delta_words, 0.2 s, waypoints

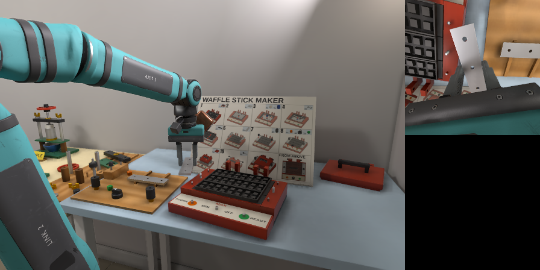R -55 283 783, 0 100 0, -100 0 7, 36. Camera 368, -1 24 97, 100 2 0

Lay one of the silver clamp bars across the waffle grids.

R right 22 up 4 near 19 cw 13 close 24
